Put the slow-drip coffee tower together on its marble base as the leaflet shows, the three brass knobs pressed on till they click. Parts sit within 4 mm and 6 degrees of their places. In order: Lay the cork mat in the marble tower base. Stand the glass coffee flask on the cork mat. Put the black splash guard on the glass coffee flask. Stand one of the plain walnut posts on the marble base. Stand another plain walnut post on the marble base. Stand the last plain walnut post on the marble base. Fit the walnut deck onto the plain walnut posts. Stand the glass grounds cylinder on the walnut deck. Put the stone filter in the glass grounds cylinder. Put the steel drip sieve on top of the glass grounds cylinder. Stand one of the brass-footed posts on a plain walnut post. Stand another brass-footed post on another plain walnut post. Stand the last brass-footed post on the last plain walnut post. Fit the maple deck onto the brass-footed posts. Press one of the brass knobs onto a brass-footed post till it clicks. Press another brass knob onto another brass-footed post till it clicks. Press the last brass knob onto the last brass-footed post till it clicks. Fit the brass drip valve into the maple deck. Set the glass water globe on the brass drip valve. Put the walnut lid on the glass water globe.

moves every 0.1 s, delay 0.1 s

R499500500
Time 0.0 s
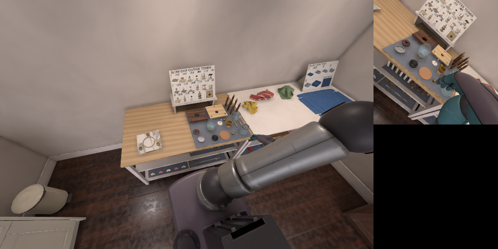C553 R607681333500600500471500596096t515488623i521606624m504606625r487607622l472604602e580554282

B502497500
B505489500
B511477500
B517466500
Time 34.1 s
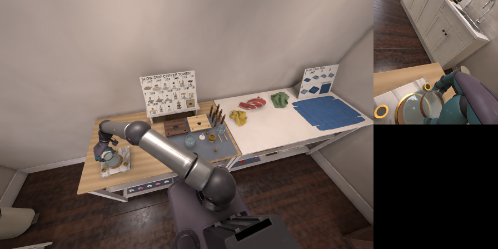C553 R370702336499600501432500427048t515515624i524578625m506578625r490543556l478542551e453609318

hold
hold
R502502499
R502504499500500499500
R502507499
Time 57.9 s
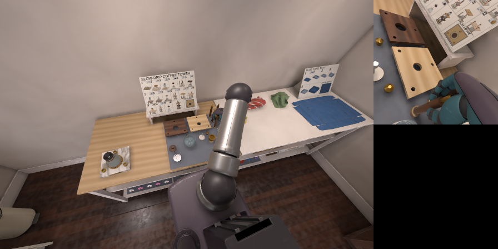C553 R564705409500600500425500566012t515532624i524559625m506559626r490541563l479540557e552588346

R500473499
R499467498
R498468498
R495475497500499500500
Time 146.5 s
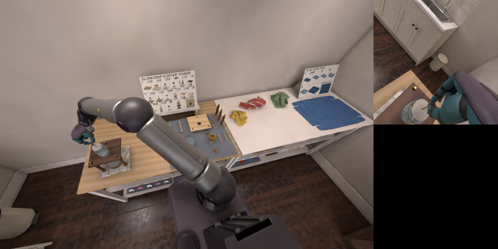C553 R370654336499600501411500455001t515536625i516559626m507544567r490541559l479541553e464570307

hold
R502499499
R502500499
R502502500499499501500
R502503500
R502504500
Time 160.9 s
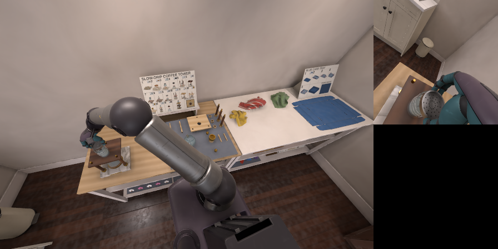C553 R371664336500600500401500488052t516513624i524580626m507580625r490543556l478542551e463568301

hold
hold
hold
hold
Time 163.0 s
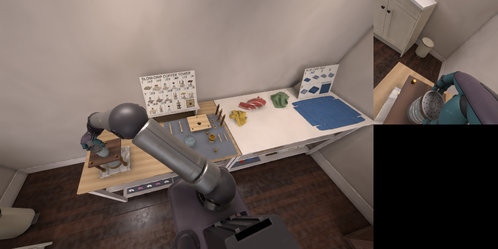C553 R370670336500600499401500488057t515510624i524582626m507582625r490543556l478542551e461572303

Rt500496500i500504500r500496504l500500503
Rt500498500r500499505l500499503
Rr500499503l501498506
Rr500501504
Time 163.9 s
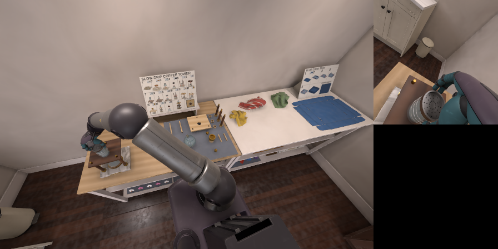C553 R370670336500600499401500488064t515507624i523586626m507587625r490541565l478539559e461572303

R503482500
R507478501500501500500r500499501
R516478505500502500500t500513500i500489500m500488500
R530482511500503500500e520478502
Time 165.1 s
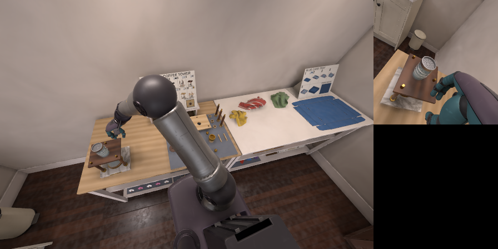C553 R408661350500600499400500503026t515527624i523568625m507568625r490541566l479539559e486551307

R569505526500508500500
R568506526500508499500r499500500e532491510
R568506526500508499500e531492510
R568506526500508500500
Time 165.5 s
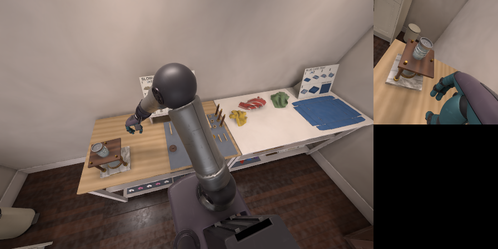C553 R431663358500600499401500512029t515525624i523569626m507569625r490540566l479539559e497548310

R568506526500507500500
R568507526500507500500
R568507526500508500500
R569507527500508499500
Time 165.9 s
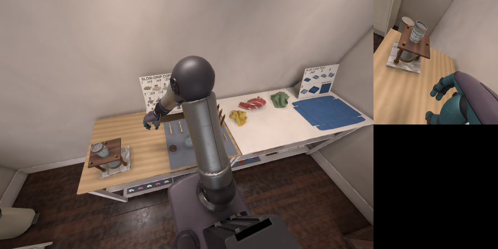C553 R456666368500600499403500522029t515525624i523569626m507569625r490540566l479539559e506547313

R568507526500508500500
R568508526500508499500
R568508526500508500500e523505516
R568508526500508500500e524507517
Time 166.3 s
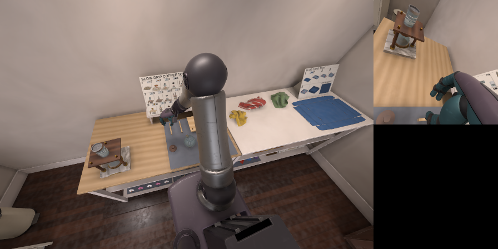C553 R479669376500600499405500531029t515525624i523569626m507569625r490540566l479539559e513548317

R568509526500508500500
R568509526500507500500
R568509526501507499500
R568509526501508499500
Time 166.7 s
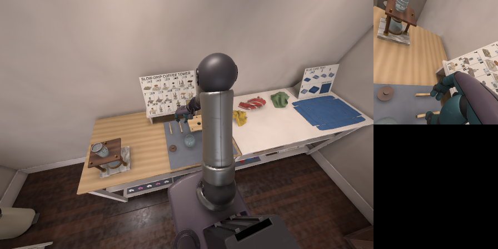C553 R498671383499600499408500539029t515525624i523569626m507569625r490540566l479539559e521551323

R567509526500508500500
R567510526500508500500
R567510526500508500500e528520521
R567510525501508500500
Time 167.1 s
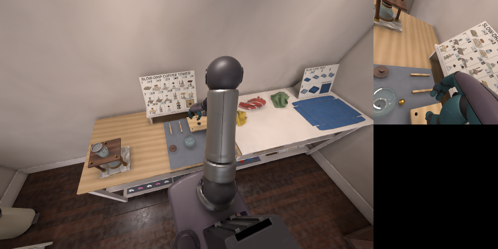C553 R521675391500600500412500547029t515525624i523569626m507569625r490540566l479539559e528557330

R567510525501508500500
R567511525500508499500
R567512526500508499500
R567512526500507499500
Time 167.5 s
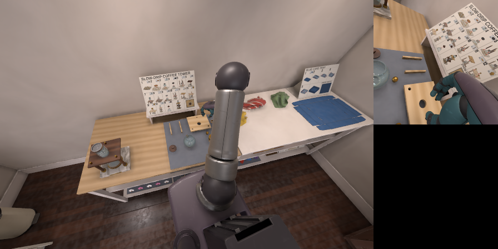C553 R547679401500600500417500556029t515525624i523569626m507569625r490540566l479539559e538565336

R566512525501507500500e533533517
R565512524501507500500e535534515
R559512522501507500500
R550511519500506500500
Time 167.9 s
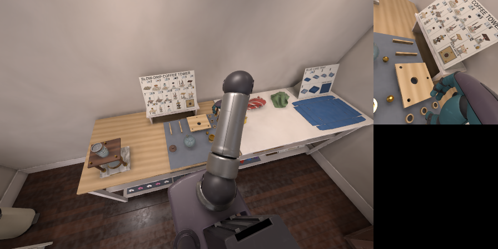C553 R569683409500600500422500562029t515525624i523569626m507569625r490540566l479539559e549576341

R536511513500505500500
R521510508
R510507503
hold
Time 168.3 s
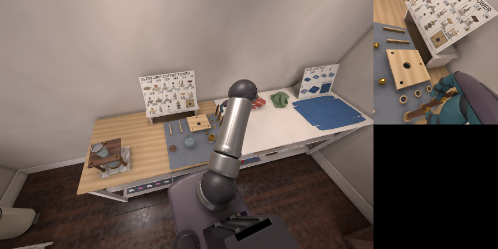C553 R578687412499600499424500566029t515525624i523569626m507569625r490540566l479539559e554584343

R501501499
hold
hold
hold
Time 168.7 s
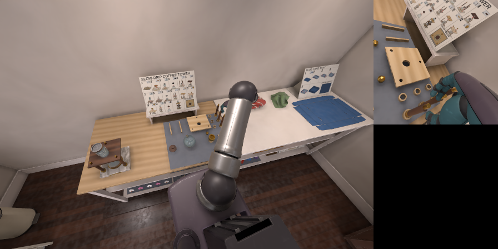C553 R579687412500600500425500566029t515525624i523569626m507569625r490540566l479539559e554585343

hold
hold
hold
R498498498
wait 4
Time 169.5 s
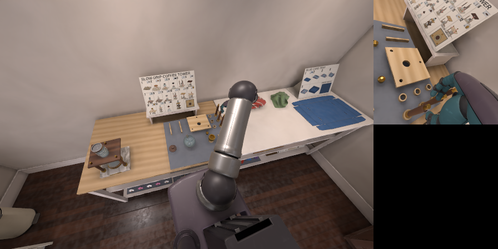C553 R578687412500600500425500566029t515525624i523569626m507569625r490540566l479539559e554584343

R500504499t500501500i500498500m500499500
R500511499t500502500r500500499l500500499
R500521499t500501500r501500500l500500501
R500529500t500502500i500498500m500498500r500500499l500500499
R500534500t500501500m500499500r500500501l500500501
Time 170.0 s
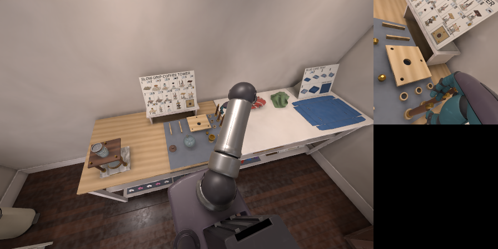C553 R579693412500600500425500566026t515526624i523567626m507568625r490540565l479539559e555588345

R499536499t500501500m500499500r500500499l500500499
R499530499m500499500r500500501l500500501
R499522499i500501500
R499512499
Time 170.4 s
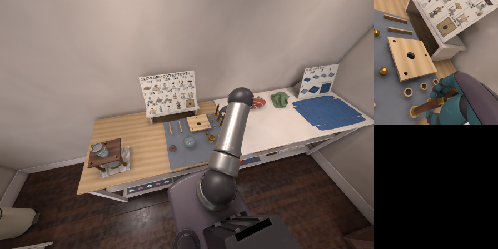C553 R578704412500600500425500566024t515527624i523566626m506566625r490540566l478539560e557596347

hold
hold
Rt500503501i500494500m500495500
hold
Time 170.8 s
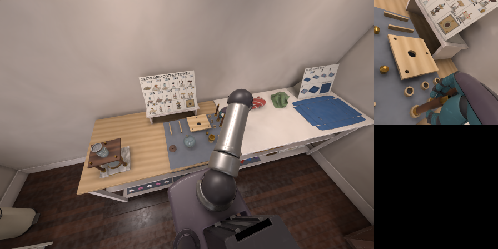C553 R578705412500600500425500566020t516528625i523563626m506563625r490540566l478539560e557597347

Rt499504500i500494500m500495500
Rt499506500i500494500m500495500
Rt500506500i500494500m500495500
Rt500500499m500499500
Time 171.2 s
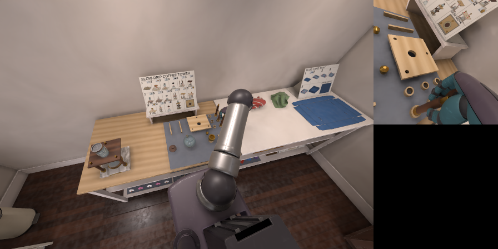C553 R578705412500600500425500566012t515532625i524558626m507559626r490540566l478539560e557597347

Rt501504499i500498499m500499499r500500499l501500499
Rr500500498l501500498
Rt501505499r500500497l500500497
hold
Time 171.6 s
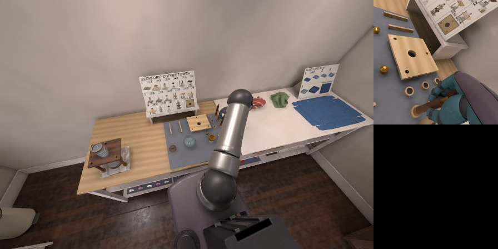C553 R578705412500600500425500566012t515532625i524558626m507560626r490540564l479539557e557597347

hold
R500492499e502494497
R500485499
R500478499
R498476498
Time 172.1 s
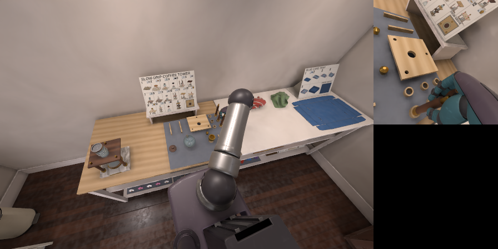C553 R579702412500600500425500566012t515532625i524558626m507560626r490540563l478539557e557594346

R491479496500499500500
R482482493500498500500
R467485488500496500500
R455484485500494500500
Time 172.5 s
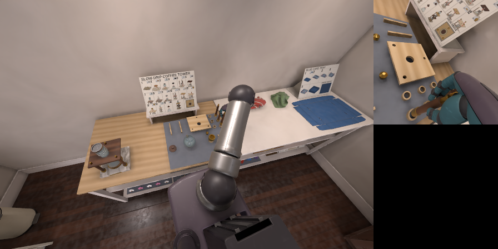C553 R575697411500600500424500565012t515532625i524558626m507560626r490540563l478539557e553587345

R443483482500493500500
R437482480500492500500e471465489
R434483478500492500500
R433483477500491500500
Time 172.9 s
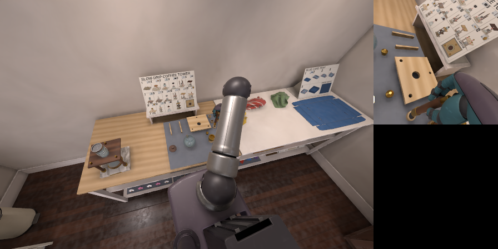C553 R554691406500600500418500558012t515532625i524558626m507560626r490540563l478539557e544576342

R432483477500491500500
R432483478500491500500
R432484478500491500500
R433484478500492501500e473478483
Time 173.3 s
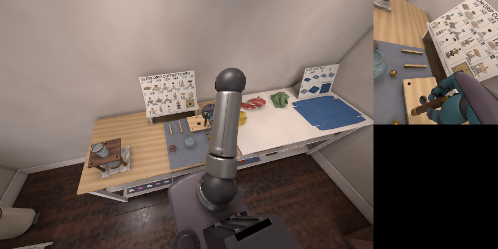C553 R531685399500600500413500549012t515532625i524558626m507560626r490540563l478539557e533566338

R433484478500492501500e475479483
R433484478500492501500e475481483
R433485477500491500500e474483483
R433485477500491500500
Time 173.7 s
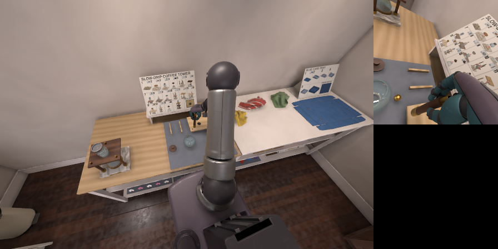C553 R511681394500600501409499542012t515532625i524558626m507560626r490540563l478539557e524559332

R433485477500491500500
R433485478500491501500
R433485478500491501500
R433486478500492501500
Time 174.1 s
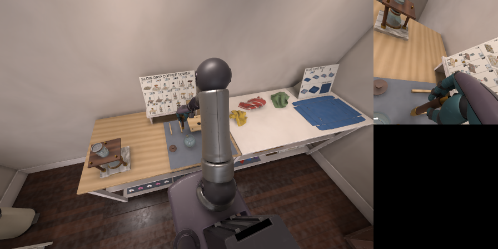C553 R488676387500600501405499532012t515532625i524558626m507560626r490540563l478539557e515555327

R434485478501492500500
R433486477501492500500
R433485478501491500500e476496487
R433485478500491501500e476498488
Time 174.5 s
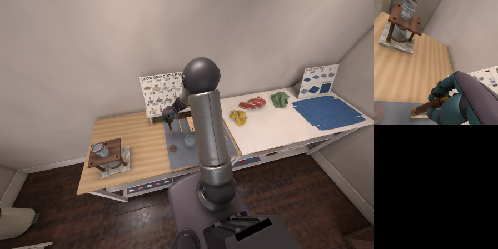C553 R463671380500600501402499521012t515532625i524558626m507560626r490540563l478539557e506553322

R434485479500491501500e475500489
R434486478500492501500e473502489
R433486478500492500500e472504489
R433486477500492500500
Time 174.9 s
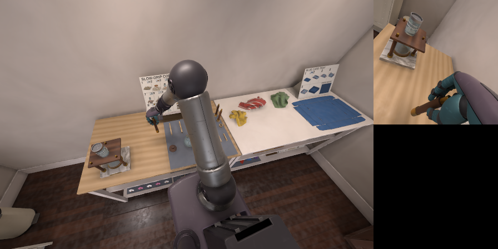C553 R443667375499600501401499512012t515532625i524558626m507560626r490540563l478539557e497553318

R434486478501491500500
R434486478501491501500
R434487478501491501500
R434486478500492501500
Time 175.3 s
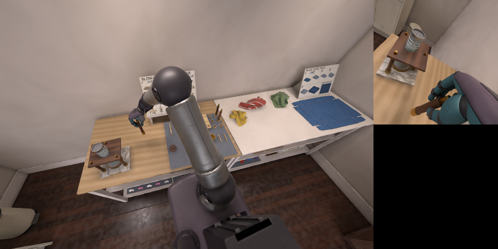C553 R417662368499600501400499501012t515532625i524558626m507560626r490540563l478539557e486556315

R434487478500492500500e467518492
R434487478500492500500e467520493
R434487477500492501500e466524493
R434488477501492501500e465527493
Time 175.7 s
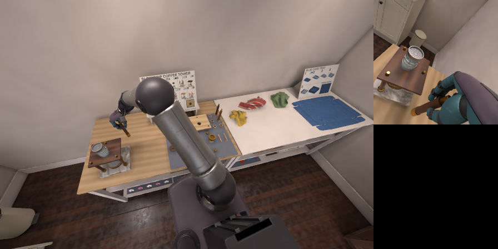C553 R397659362499600501400499493012t515532625i524558626m507560626r490540563l478539557e475562312

R435488478501491501500
R438490479501492501500
R446492482500493501500
R457495484500495501500
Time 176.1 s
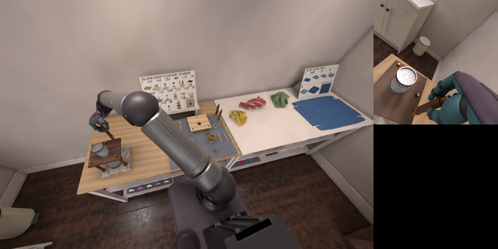C553 R372655355499600501402499482012t515532625i524558626m507560626r490540563l478539557e464573310

R473499490500496500500
R486502494
R495503497
R499501499500500501500
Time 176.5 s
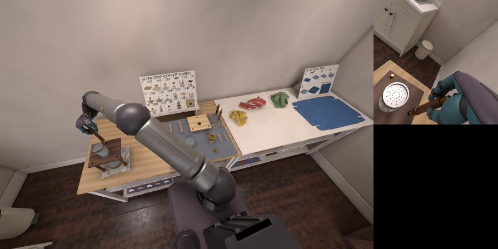C553 R365655353499600501402499478012t515532625i524558626m507560626r490540563l478539557e459579310

hold
hold
hold
hold
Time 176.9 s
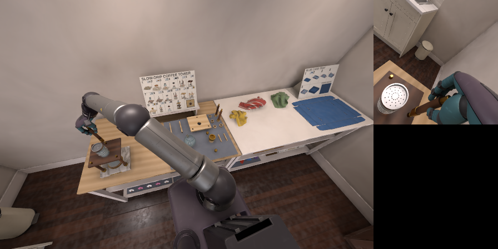C553 R364656353498600501402499478012t515532625i524558626m507560626r490540563l478539557e459579310

hold
R504499500
hold
hold
hold
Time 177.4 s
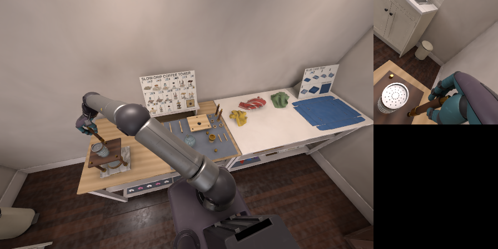C553 R365656354498600501402499479012t515532625i524558626m507560626r490540563l478539557e460579310

R502498499
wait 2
R502502499
R503507499
R503511499
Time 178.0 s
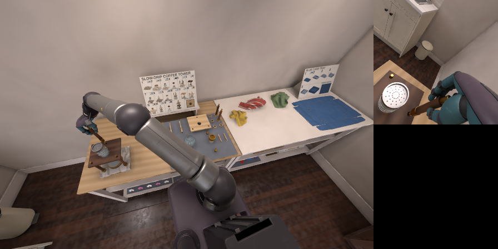C553 R365657353498600501402499478012t515532625i524558626m507560626r490540563l478539557e460579311

R503513499
R502513499
R501513499
R501513500500500499500
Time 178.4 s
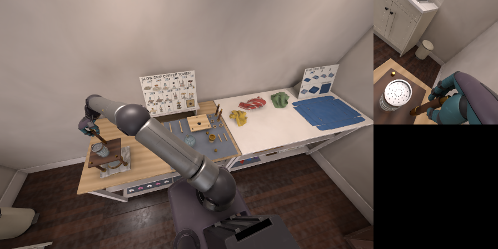C553 R366662353498600501402499479012t515532625i524558626m507560626r490540563l478539557e459581311

R500512500
R501508500
R501504499
hold
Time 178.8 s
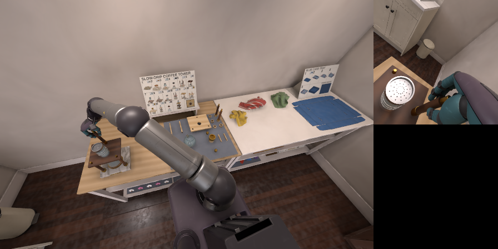C553 R365665354499600501402500478012t515532625i524558626m507560626r490540563l478539557e458583311

hold
Rt500502500i500499500
Rt500501500i500501500m500500501
Rt500498500i500502500m500502500
Rt500496500i500504500m500505500
Rt500493499i500509499m500507499r500500501l500500501
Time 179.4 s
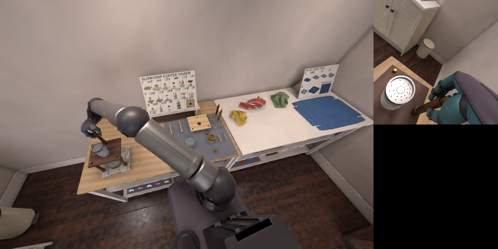C553 R365665354499600501402500478018t515529625i524561626m507563626r490540563l478539557e458583311

Rt500497500i500507500m500505500r500500502l500500502
hold
Rt500501500i499500500r500500502
Rl501500501
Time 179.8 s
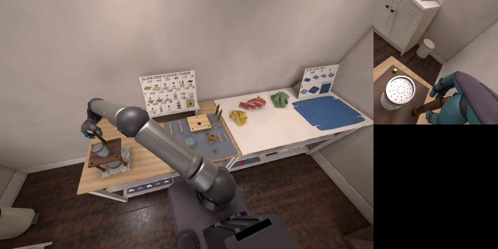C553 R365665354499600501402500479025t515527625i524567626m507567626r490540566l478539559e458583312

hold
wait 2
R501495500
R501489500e502499503
R501477499
